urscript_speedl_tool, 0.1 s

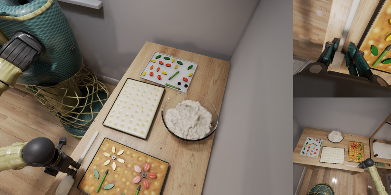R -349 747 154, 1 100 0, 94 -1 -35, 32. Camera 802, -3 83 56, 100 4 0

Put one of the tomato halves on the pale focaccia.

speedl(in_tool([0.140, 0.061, -0.135, 0.04, 0.03, -0.90]), a=5)
rq_move(181)
